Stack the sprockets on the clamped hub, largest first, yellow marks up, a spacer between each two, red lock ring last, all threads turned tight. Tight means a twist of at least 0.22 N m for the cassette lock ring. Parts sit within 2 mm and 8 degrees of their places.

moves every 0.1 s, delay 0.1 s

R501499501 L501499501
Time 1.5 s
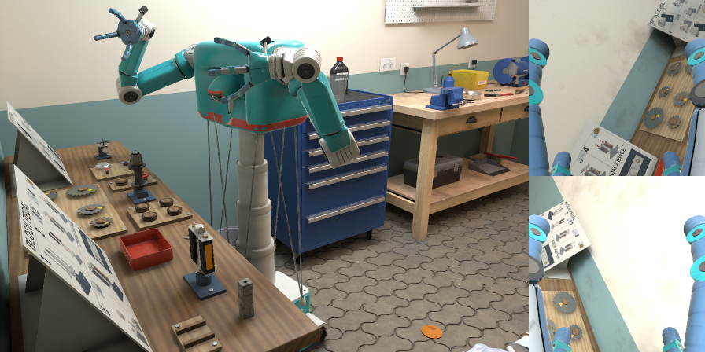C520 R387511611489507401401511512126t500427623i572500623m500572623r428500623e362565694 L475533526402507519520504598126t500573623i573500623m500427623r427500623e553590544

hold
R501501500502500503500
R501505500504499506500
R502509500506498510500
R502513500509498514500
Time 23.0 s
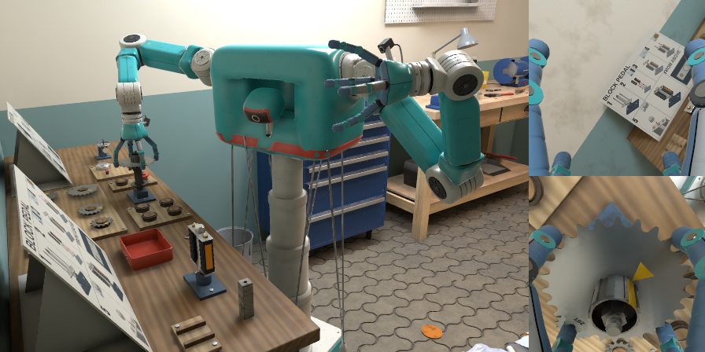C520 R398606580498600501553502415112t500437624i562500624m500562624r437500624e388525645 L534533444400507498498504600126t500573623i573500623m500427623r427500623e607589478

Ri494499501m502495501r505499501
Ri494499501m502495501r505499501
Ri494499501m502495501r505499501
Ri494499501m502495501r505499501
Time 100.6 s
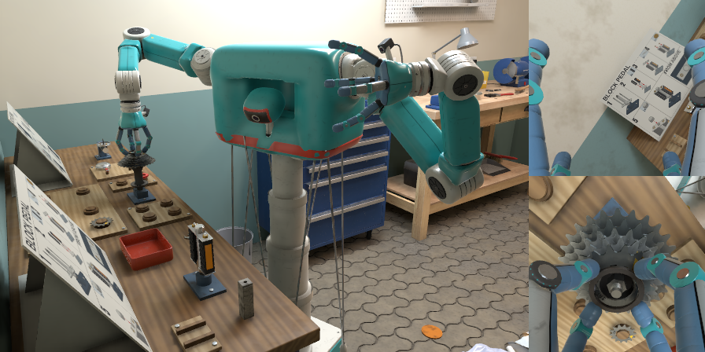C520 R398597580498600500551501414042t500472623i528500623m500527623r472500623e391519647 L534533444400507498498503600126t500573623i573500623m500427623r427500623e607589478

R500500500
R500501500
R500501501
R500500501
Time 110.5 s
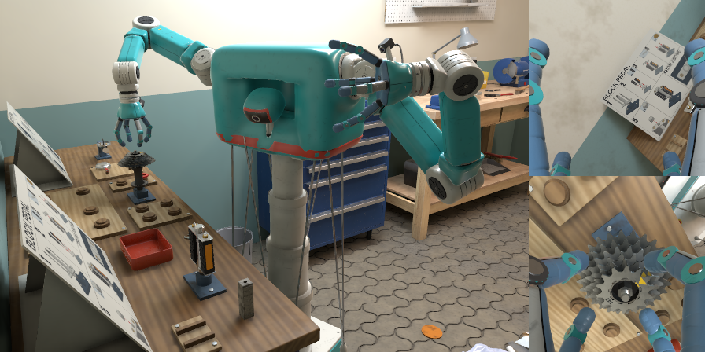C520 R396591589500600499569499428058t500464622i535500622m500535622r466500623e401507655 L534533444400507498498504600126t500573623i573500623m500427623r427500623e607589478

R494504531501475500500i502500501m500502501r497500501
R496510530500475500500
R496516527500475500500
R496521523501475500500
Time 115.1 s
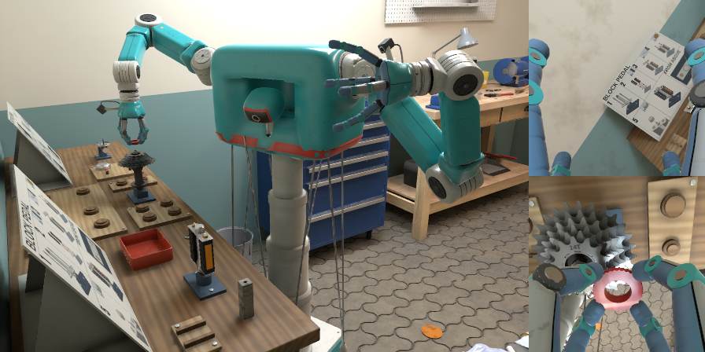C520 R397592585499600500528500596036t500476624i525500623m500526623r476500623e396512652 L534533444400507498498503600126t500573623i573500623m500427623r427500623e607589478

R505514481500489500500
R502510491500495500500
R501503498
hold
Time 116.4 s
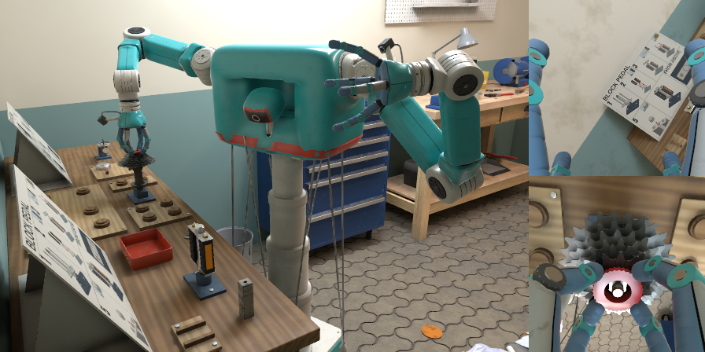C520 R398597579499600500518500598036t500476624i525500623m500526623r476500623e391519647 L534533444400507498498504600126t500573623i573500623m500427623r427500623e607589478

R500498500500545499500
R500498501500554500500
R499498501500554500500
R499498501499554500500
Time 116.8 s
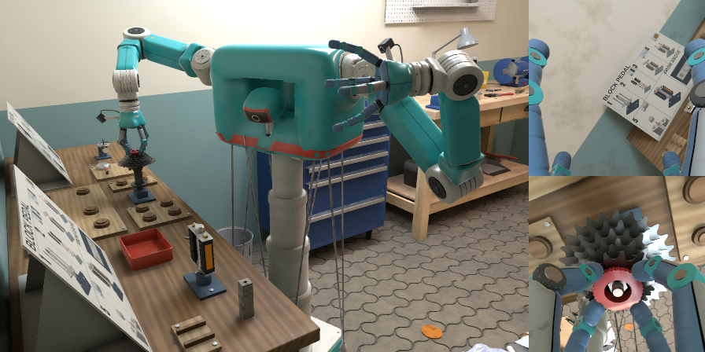C520 R398597579500600500572500569036t500476624i525500623m500526623r475500623e391519647 L534533443400507498498503600126t500573623i573500623m500427623r427500623e607589478

R499498501499554500500
R500498501500555500500
R499498501500556500500
R499498501500555500500
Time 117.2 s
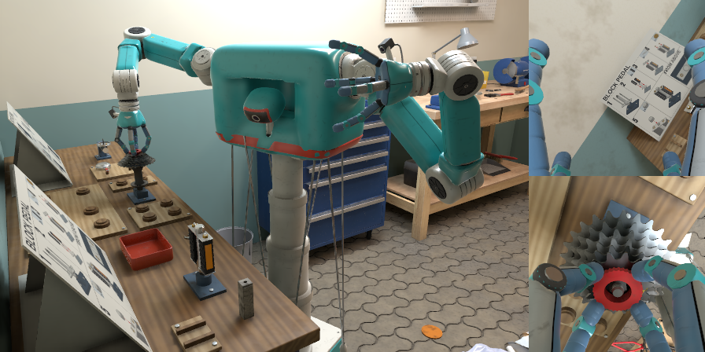C520 R398597580500600500600500497037t500476624i525500623m500526623r475500624e391519647 L534533443400507498498503600126t500573623i573500623m500427623r427500623e607589478

R500498501500555500500
R500499501500555500500
R500499502499555500500
R500498502499555500500
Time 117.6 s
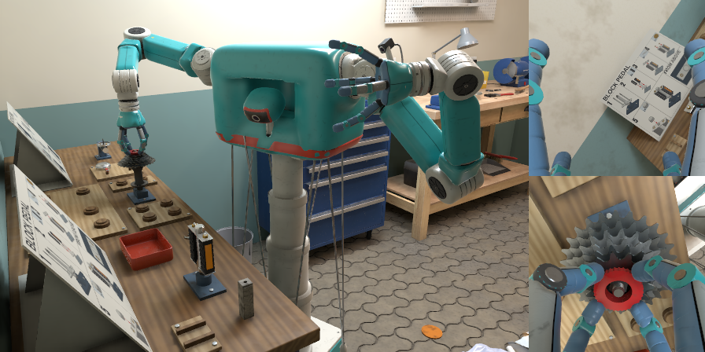C520 R398597580500600500566500425037t500477623i525500623m500526623r476500623e391519648 L534533443400507498498503600126t500573623i573500623m500427623r427500623e607589478

R500498502500554500500
R500498501500555500500
R501498501500555500500
R501499501500555500500
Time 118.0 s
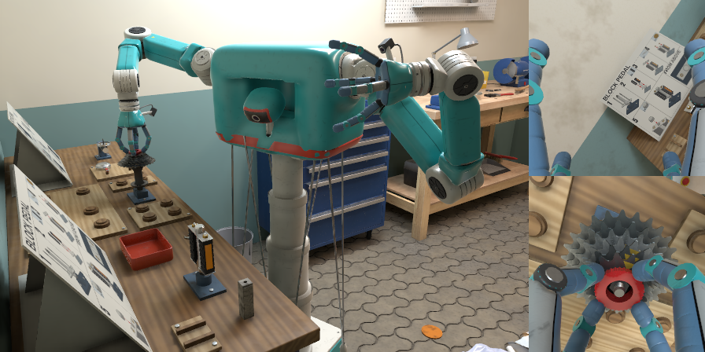C520 R398597580500600500492500400037t500477623i526500623m500527623r476500623e391519648 L534533443400507498498503600126t500573623i573500623m500427623r427500623e607589478

R501499501500555500500t500502499i495501499m500494498r504501499
R501498501499555500500i495501499r504501499
R501498501499555500500i495501499r504501499
R501499501500555500500i495501498r504501498
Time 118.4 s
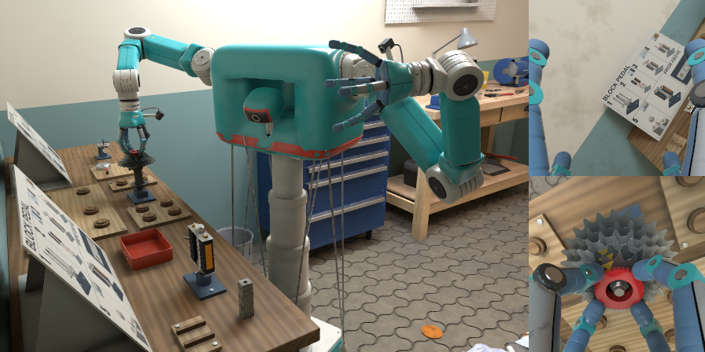C520 R398597580500600500423500437037t500476623i526500623m500526623r476500623e391519648 L534533443400507498498503600126t500573623i573500623m500427623r427500623e607589478

R501499500500555500500i495502498r504501498
R501499500499555500500i495502498r503501499e500498499
R501498500499555500500i495501498r503501499
R500498500500555500500i495501498r504501499
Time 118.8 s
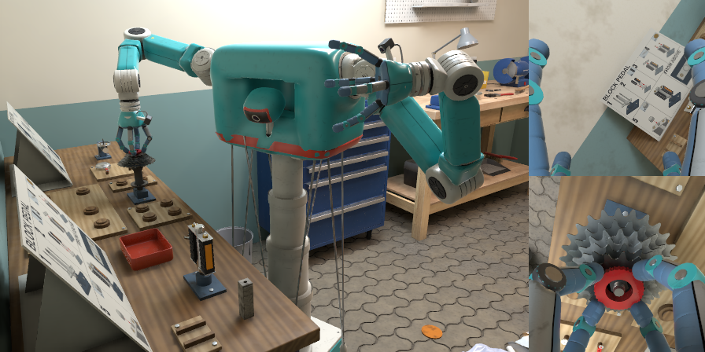C520 R398597580500600500401500513037t500476623i526500623m500526623r476500623e391519648 L534533443400507498498504600126t500573623i573500623m500427623r427500623e607589478

R500499500500555500500i495501499r504501499
R500499500499555500500i495501499r504501499
R500499500499551500500i495501499r504501499
R500499501500532500500i495501499r504501499
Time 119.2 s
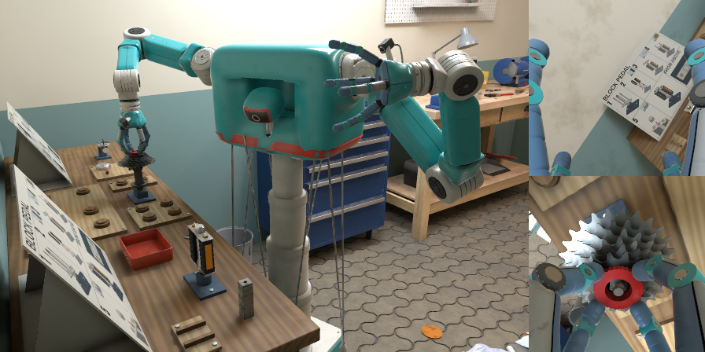C520 R398597580500600500440500580036t500476623i526500623m500526623r476500623e391519647 L534533443400507498498503600126t500573623i573500623m500427623r427500623e607589478

R500499501500512500500i495501499r504501499
Ri495501499r504501499
Ri495501498r504501499
Rt500502499i497501498m500497499r503501499
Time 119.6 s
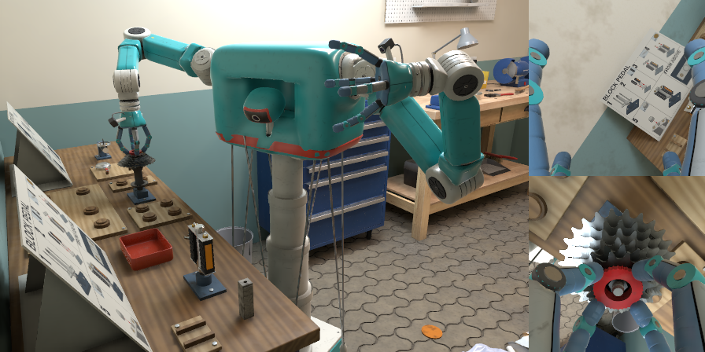C520 R398597580500600500457500590037t500475623i526500623m500526623r476500623e391519647 L534533443400507498498503600126t500573623i573500623m500427623r427500623e607589478

Rt500501500i499500500m500499500r501500500
Rt500499500i501500500m500501500r499500500
Rt500498500i502500500m500502500r498500500
Rt500497500i503500500m500504500r496500500
Rt500496500i504500500r496500500
Ri502500500m500502500r496500500
hold
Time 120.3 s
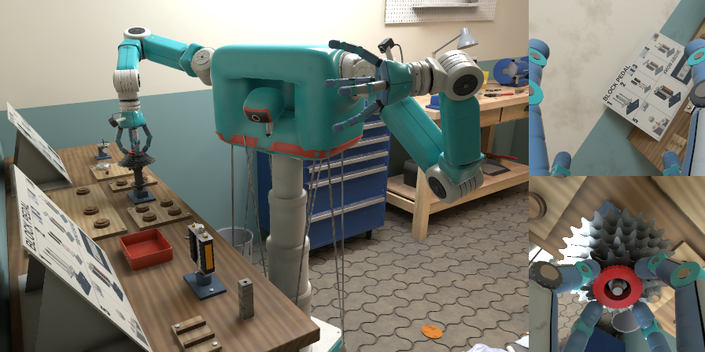C520 R398597580500600500457500590045t500471624i530500623m500529623r472500624e391519648 L534533444400507498498504600126t500573623i573500623m500427623r427500623e607589478

hold
hold
R499498501500496500500
R499498501500477500500
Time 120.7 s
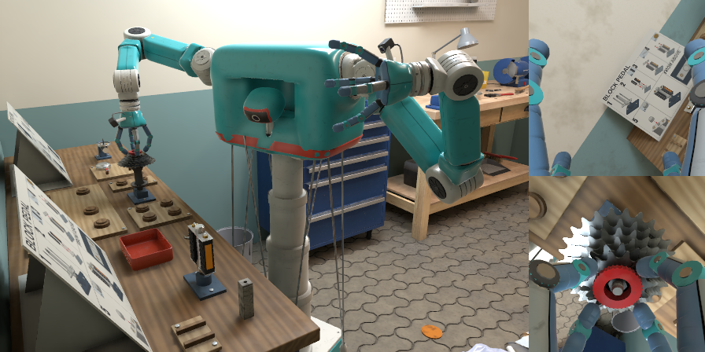C520 R398597580500600500455500589046t500470624i530500623m500529623r470500624e391519648 L534533444400507498498503600126t500573623i573500623m500427623r427500623e607589478

R499499501500456500500
R500499500500446500500
R500499500500444500500
R501499500501444500500
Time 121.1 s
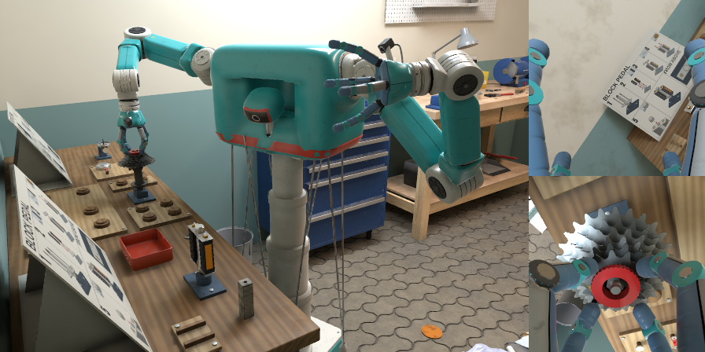C520 R398597580500600500407500537046t500470624i530500623m500529623r470500624e391519648 L534533444400507498498504600126t500573623i573500623m500427623r427500623e607589478

R501499501501444500500
R500499501500443500500
R500499500500443500500
R500499500500444500500
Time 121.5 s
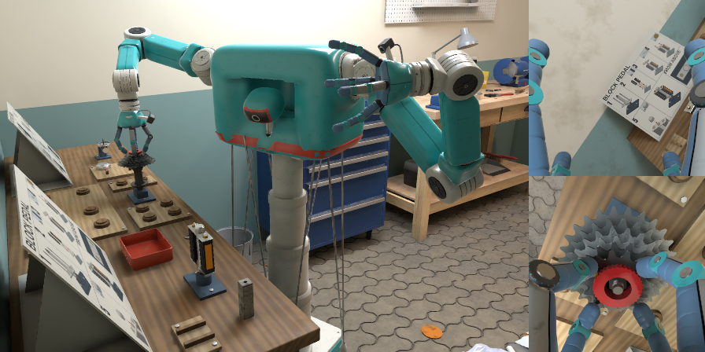C520 R398597580500600500410500456046t500470624i530500623m500529623r470500624e391519648 L534533444400507498498504600126t500573623i573500623m500427623r427500623e607589478

R500499500500444500500
R500499501500443500500
R501499501501444500500e499497498
R501499500501444501500
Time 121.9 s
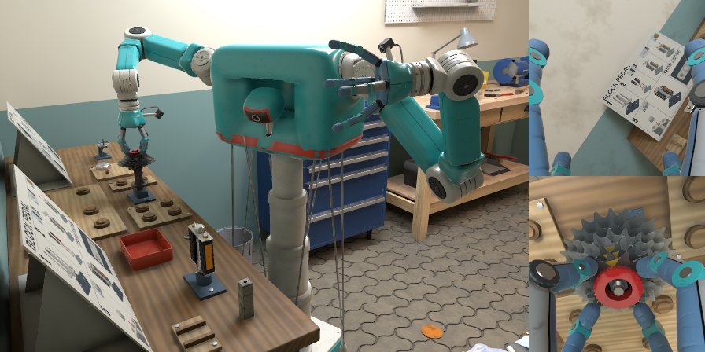C520 R398597580500600500472500404046t500470624i530500623m500529623r470500624e391519648 L534533444400507498498504600126t500573623i573500623m500427623r427500623e607589479

R500498499500444501500
R500499501500443500500
R500499501500444500500
R500499500501443500500
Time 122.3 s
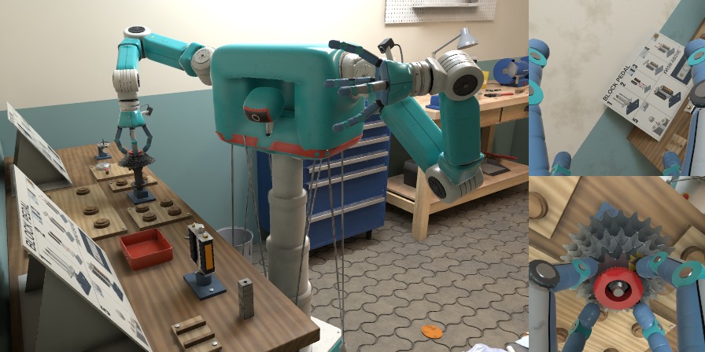C520 R398597580500600500552500415046t500470624i530500623m500529623r470500624e391518648 L534533444400507498498504600126t500573623i573500623m500427623r427500623e607589479

R500499500501443500500
R500499501500443500500
R501499501500444500500
R501498500500444500500
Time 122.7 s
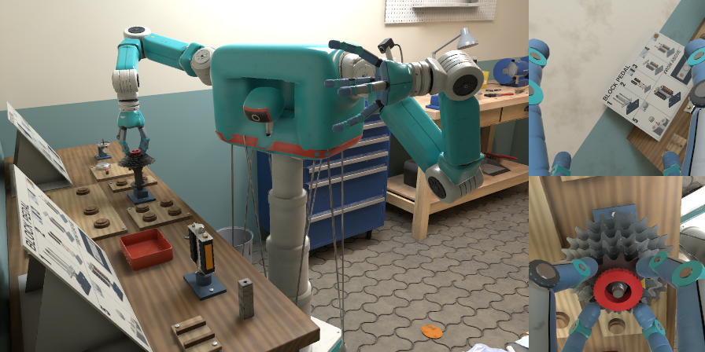C520 R398597580500600500598500481046t500470624i530500623m500529623r470500624e391518648 L534533444400507498498503600126t500573623i573500623m500427623r427500623e607589479

R500499500500443500500
R500499500500444500500
R500499501500444501500
R501499501500443501500
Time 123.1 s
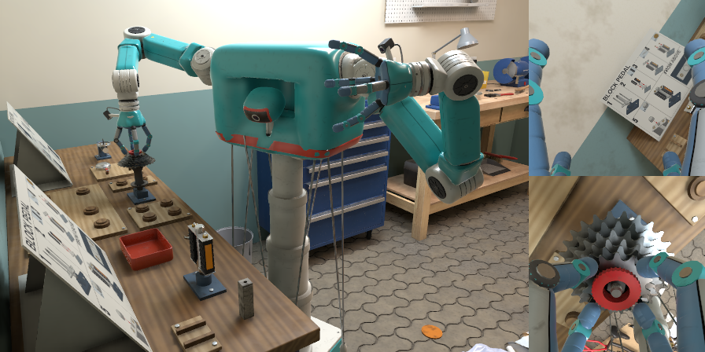C520 R398597580500600500580500560046t500470624i530500623m500529623r470500624e391519648 L534533444400507498498503600126t500573623i573500623m500427623r427500623e607589479

R501499501501444500500
R500499500501444500500
R500499500500448500500
R500498500500467500500
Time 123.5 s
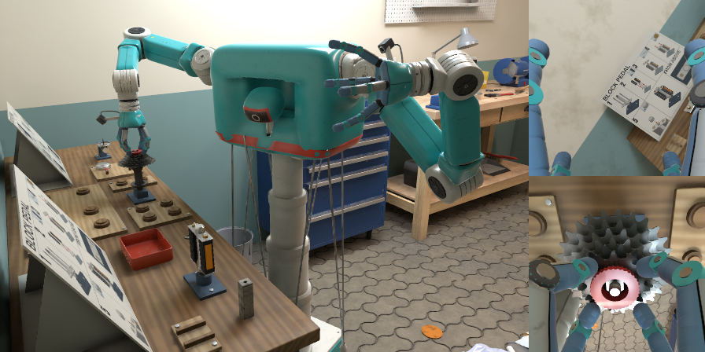C520 R398597580500600500512500599046t500470624i530500623m500529623r470500624e391519648 L534533443400507498498503600126t500573623i573500623m500427623r427500623e607589479

R500498500500487500500
R500499500
hold
hold
hold
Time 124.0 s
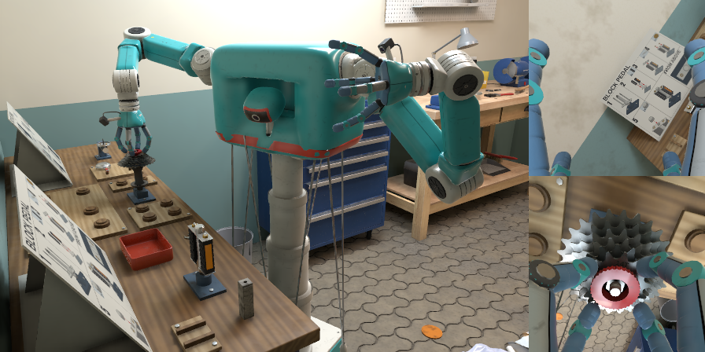C520 R398597580500600500500500600046t500470624i530500623m500529623r470500624e391519648 L534533444400507498498504600126t500573623i573500623m500427623r427500623e607589479

Rt500506500i495500500m500495500r506500500
hold
Rt500506500i495500500m500495500r506500500
Rt500501499i495500500m500495500
Rt500504498i498500499m500498499r504500498
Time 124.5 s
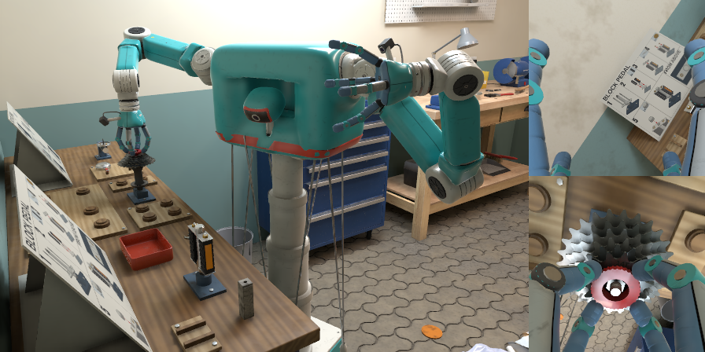C520 R398597580500600500500500600037t500474624i525500624m500524623r474500624e391519648 L534533443400507498498503600126t500573623i573500623m500427623r427500623e607589479

Rt500507498i495500498m500495498r508500497
R500499501500512500500t500506498m500496498r507500497
R500499501500532500500
R500499501500547500500
R500499501500553500500
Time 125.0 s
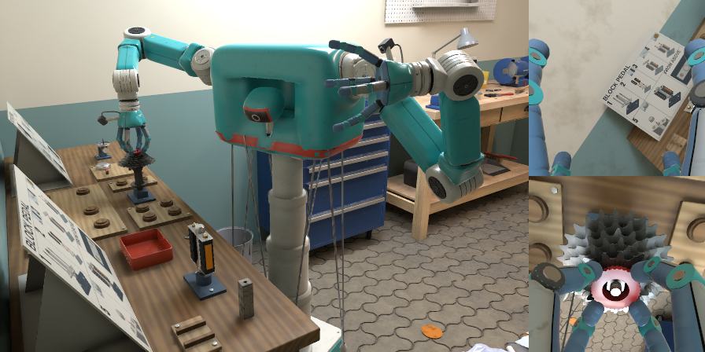C520 R398597580500600500530500595036t500475623i524500623m500524623r475500623e391519647 L534533443400507498498503600126t500573623i573500623m500427623r427500623e607589479

R500499501499553500500t500506498i495500498m500495498r508500497
R500499501499553500500i496500499m500496499r507500498
R500498501500553500500m500495498
R500499501500553500500i495500498m500494498r508500497
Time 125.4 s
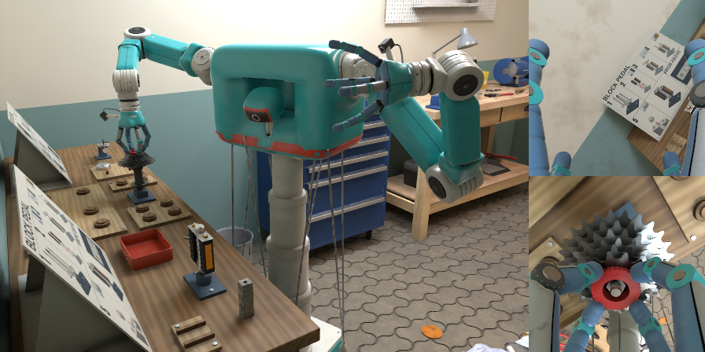C520 R398597580500600500589500546036t500475623i524500623m500524623r475500623e391519648 L534533443400507498498503600126t500573623i573500623m500427623r427500623e607589479

R500499501500553500500r509500497
R500499501500553500500
R500499501500553500500
R499499501500552500500
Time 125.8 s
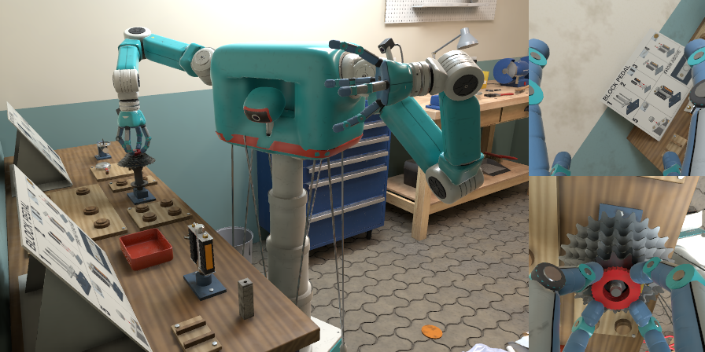C520 R398597580500600500595500470035t500476623i523500622m500524623r475500623e391519648 L534533443400507498498503600126t500573623i573500623m500427623r427500623e607589479

R499499501500552500500e500497499
R500499501500553500500
R500499501499554500500
R500500501499553500500
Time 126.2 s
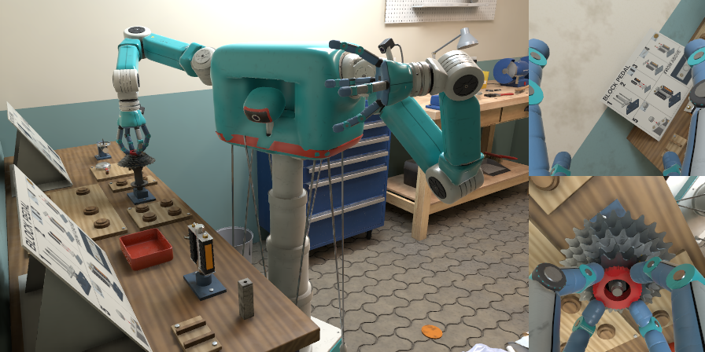C520 R398596580500600500547500412034t500477623i524500622m500524623r477500623e391518648 L534533443400507498498503600126t500573623i573500623m500427623r427500623e607589479

R500500501500553500500
R500501501500553499500t500503499i495500499
R500501501500553499500r504500499
R500501501500553500500
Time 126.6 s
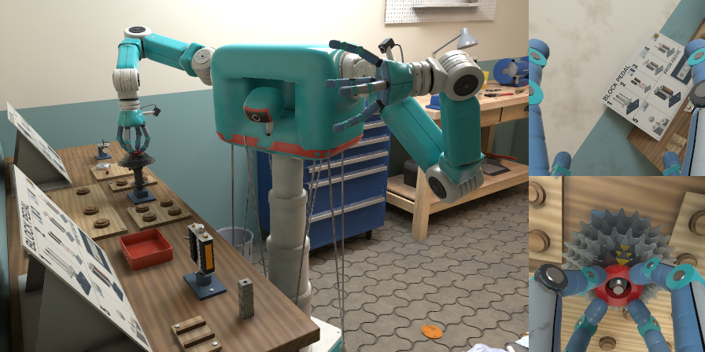C520 R398596580500600500471500404029t500480622i523500622m500523622r479500622e391518648 L534533443400507498498503600126t500573623i573500623m500427623r427500623e607589479

R500501500500553500500
R500501500499553500500
R500501500499552500500
R500501500500553500500
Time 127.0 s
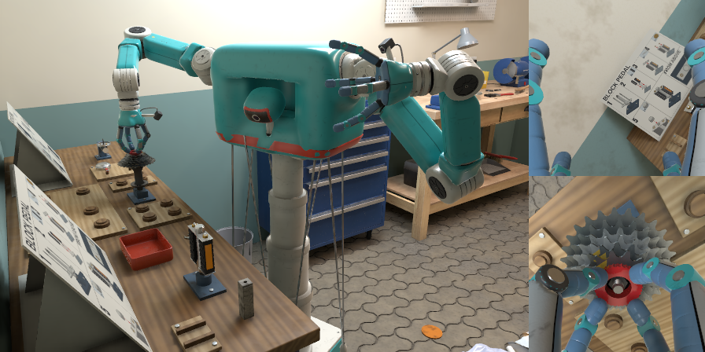C520 R398596580500600500412500452028t500481621i523500622m500522622r479500622e391518648 L534533444400507498498504600126t500573623i573500623m500427623r427500623e607589479

R499502500500553500500
R499501500499553500500
R499501501499553500500
R499502501500553500500
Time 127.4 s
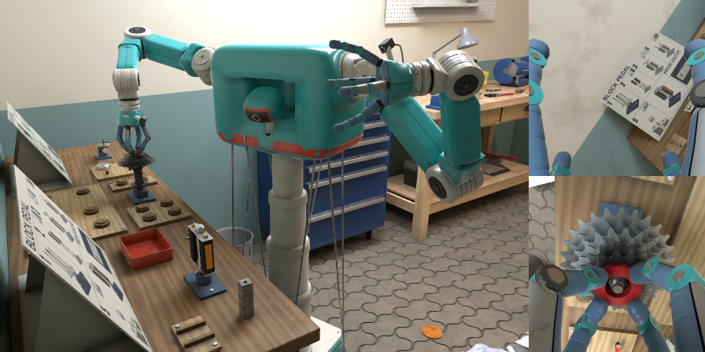C520 R398596580500600500404500527028t500480622i523500622m500522622r479500622e391519648 L534533444400507498498504600126t500573623i573500623m500427623r427500623e607589479

R499502500500553500500
R499501500500553500500
R499501501500542500500
R499501501500521500500
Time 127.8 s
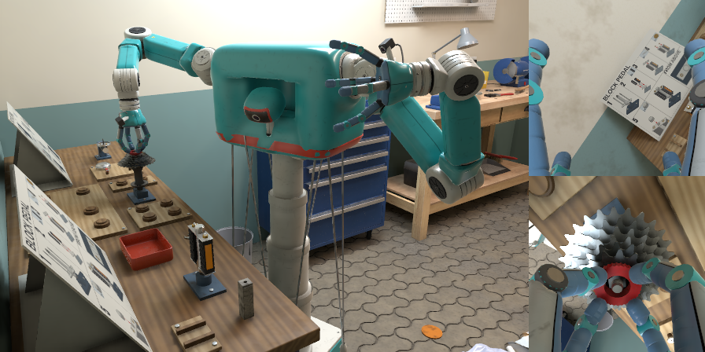C520 R398596580500600500449500586028t500480622i522500622m500521622r479500622e391519648 L534533444400507498498504600126t500573623i573500623m500427623r427500623e607589479

hold
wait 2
Rt500499500i499500499m500500499r501500499
Rt500494501i504500500m500505501r495500500
Rt500491501i507500501m500508501r492500501
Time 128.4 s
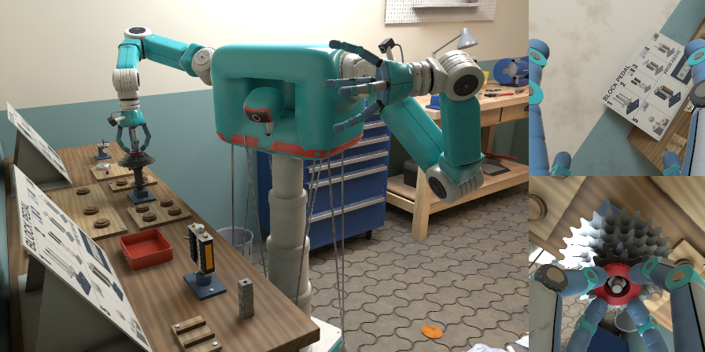C520 R398596580500600500459500591028t500480622i522500622m500521621r479500622e391519648 L534533443400507498498503600126t500573623i573500623m500427623r427500623e607589479

Rt500490502i508500502m500508502r491500502
Rt500490502i505500501m500505501r494500501
Rt500494501
Rt500499500r499500500
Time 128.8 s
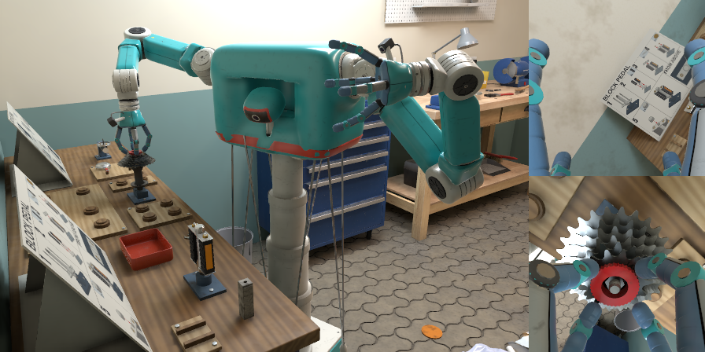C520 R398597580500600500459500591047t500469623i530500623m500529623r471500623e391519648 L534533443400507498498503600126t500573623i573500623m500427623r427500623e607589479

R501499500500496500500t500502500
R501499500500477500500
R500499500500456500500
R500499500500445500500
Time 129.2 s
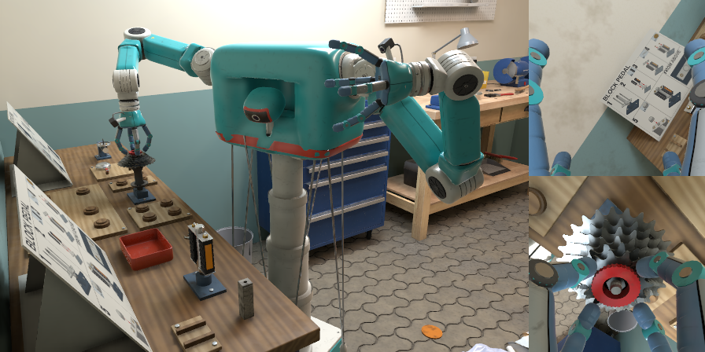C520 R398597580500600500439500579046t500470623i530500623m500529623r470500623e391519648 L534533444400507498498504600126t500573623i573500623m500427623r427500623e607589479

R500499500500443500500
R500499501500443500500e501496499
R500499501500443500500
R501498500500443500500
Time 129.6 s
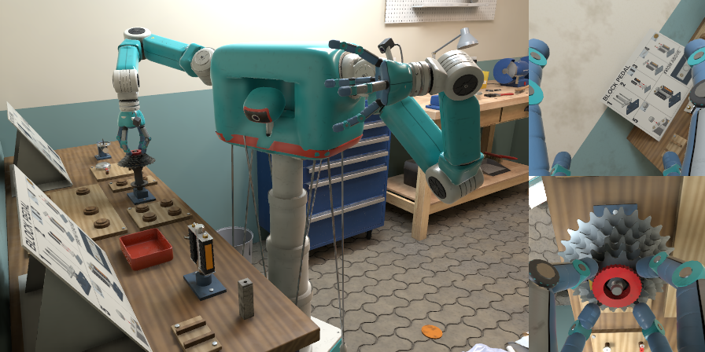C520 R398597580500600500400500508046t500470623i530500623m500529623r470500623e391518648 L534533444400507498498503600126t500573623i573500623m500427623r427500623e607589478

R501499501501444500500
R500499500500444500500
R500499500500443500500
R500499500500443500500
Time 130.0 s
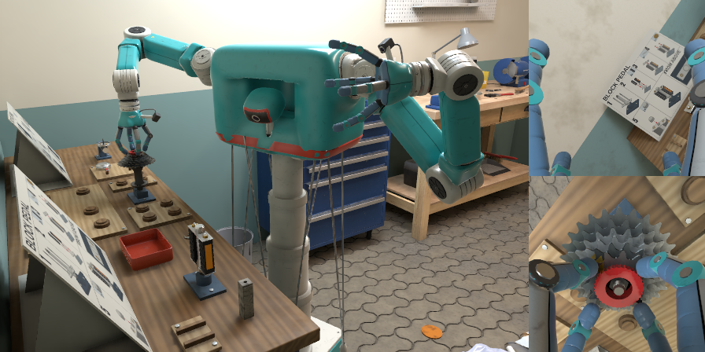C520 R398597580500600500427500432046t500470623i530500623m500529623r470500623e391518648 L534533444400507498498504600126t500573623i573500623m500427623r427500623e607589478

R501499501501444500500
R501499501501443500500
R500499500500443500500
R500499500500443500500
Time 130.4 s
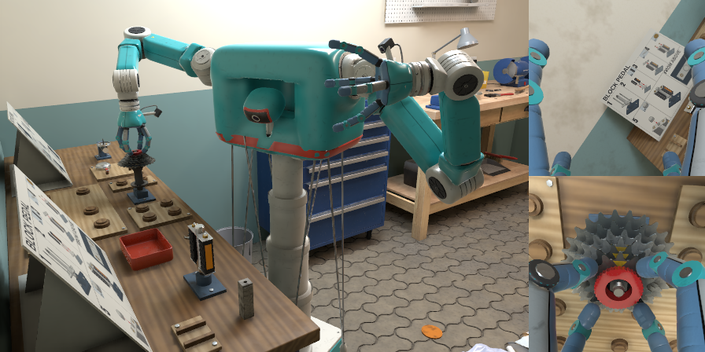C520 R398597580500600500501500400046t500470623i530500623m500529623r470500623e391519648 L534533444400507498498504600126t500573623i573500623m500427623r427500623e607589478

R500499500500444500500
R501499500500444500500
R500499500500443500500
R500499501500443501500
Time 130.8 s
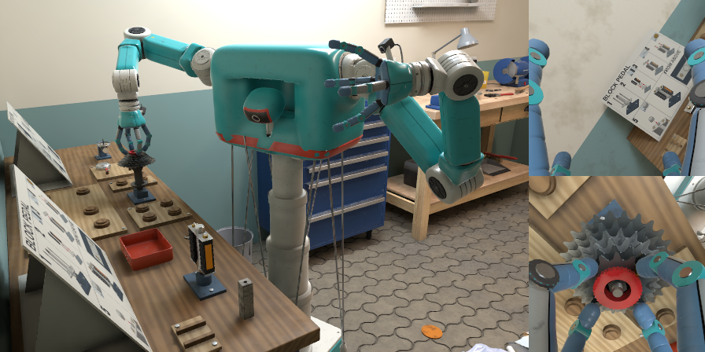C520 R398597580500600500575500434046t500470623i530500623m500529623r470500623e391519648 L534533444400507498498504600126t500573623i573500623m500427623r427500623e607589478

R500499501500444501500
R501498501500444500500
R501499500501443500500
R500499500501443500500
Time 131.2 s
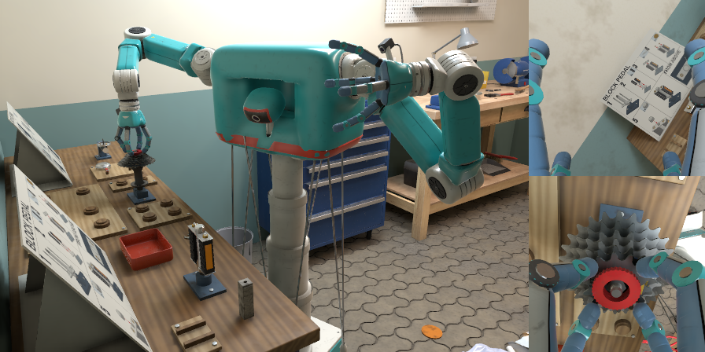C520 R398597580500600500599500511046t500470623i530500623m500529623r470500623e391519648 L534533444400507498498503600126t500573623i573500623m500427623r427500623e607589478

R500499500500444500500
R500498501500444500500
R500499501500444500500
R500499500500443500500
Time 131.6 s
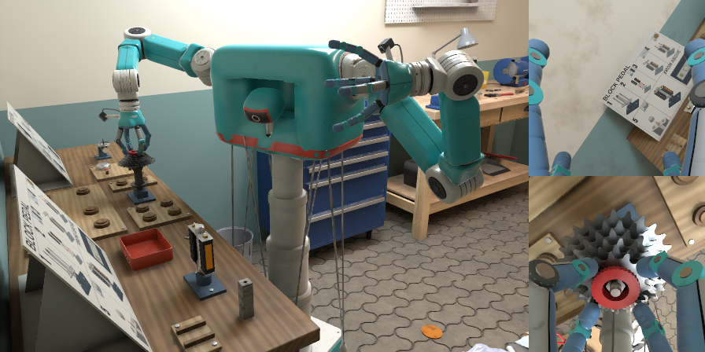C520 R398597580500600500559500581046t500470623i530500623m500529623r470500623e391519648 L534533444400507498498504600126t500573623i573500623m500427623r427500623e607589478

R500499500500447500500
R501499500500467500500
R501499501500488500500
R500499501500498500500
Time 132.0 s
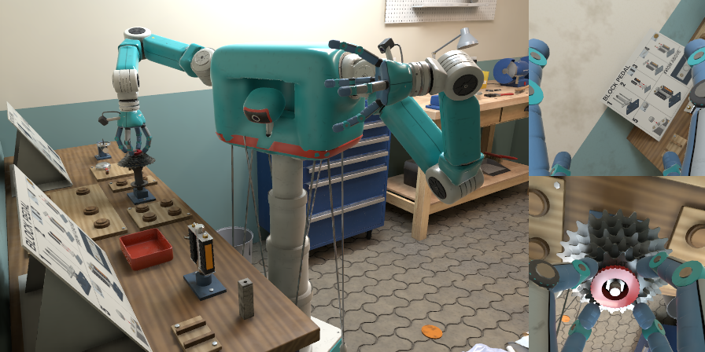C520 R398597580500600500502500600046t500470623i530500623m500529623r470500623e391519648 L534533444400507498498503600126t500573623i573500623m500427623r427500623e607589478

hold
hold
Rt500504500i496500500m500496500r504500500
Rt500505500i495500500m500495500r505500500
Rt500505500i495500500m500495500r505500500
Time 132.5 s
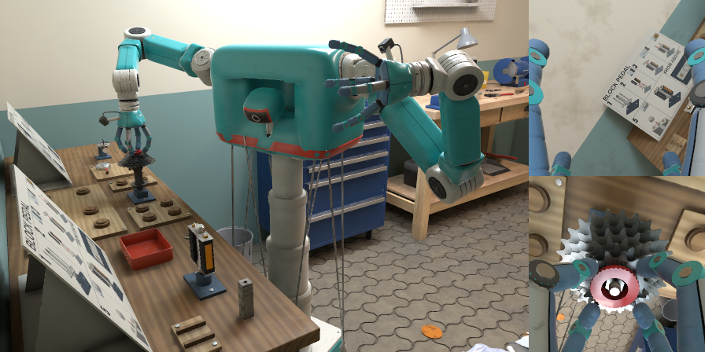C520 R398597580500600500501500600042t500472623i528500623m500528623r472500623e391519648 L534533444400507498498504600126t500573623i573500623m500427623r427500623e607589478

Rt500501500i495500500m500495500r505500500
Ri495500500m500495500r501500500
Rt500505498i495500498m500496498r505500498
R501499500500504500500t500506498m500496498r506500498
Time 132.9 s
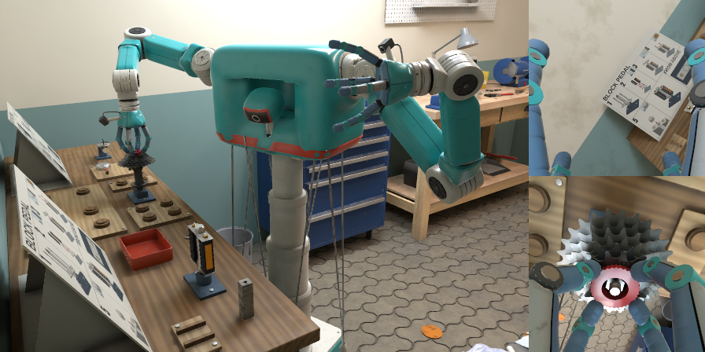C520 R398597580500600500502500600036t500474623i524500623m500523623r474500624e391519648 L534533444400507498498504600126t500573623i573500623m500427623r427500623e607589478

R501499500500523500500i497500498m500497498
R500499500500544500500t500504499
R500499501500554500500e500497499
R500499501500556500500
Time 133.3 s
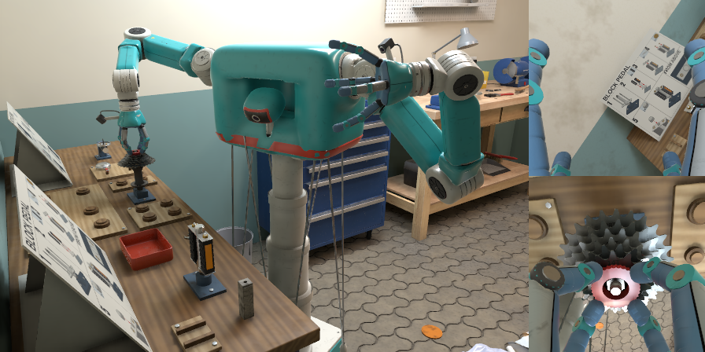C520 R398597580500600500552500585034t500475623i523500622m500523622r476500623e391519647 L534533444400507498498504600126t500573623i573500623m500427623r427500623e607589478

R500499501500557500500
R500500501500557500500t500503499i497500499m500497499r505500498
R500500501500557500500t500504499i496500499m500496499
R500501501500557500500t500504499i496500499m500495499r505500498
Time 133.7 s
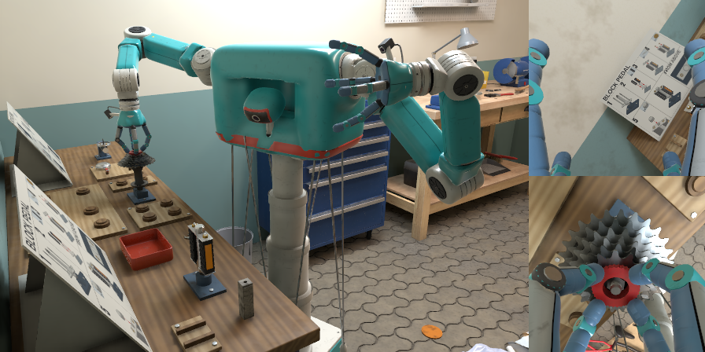C520 R398596580500600500598500518030t500478622i521500622m500521622r477500622e391518648 L534533444400507498498504600126t500573623i573500623m500427623r427500623e607589478

R499501501500557500500m500496499
R499501501500556500500
R499501501500557500500
R499501501500557500500
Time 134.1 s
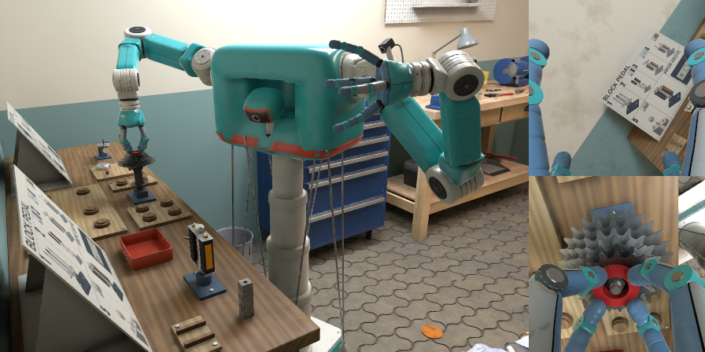C520 R398596580500600500579500439028t500480622i521500622m500522622r477500622e391518648 L534533443400507498498503600126t500573623i573500623m500427623r427500623e607589478

R499501501500556500500
R499501501500556500500
R499501501500557500500
R499501502500557500500
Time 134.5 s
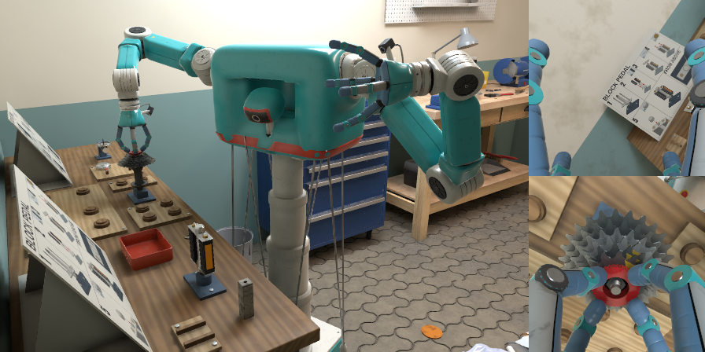C520 R398596580500600500509500400028t500480622i521500622m500522622r477500622e391519648 L534533443400507498498503600126t500573623i573500623m500427623r427500623e607589478

R499501502500557500500
R499501502500557500500
R499501502500557500500
R499501502500557500500
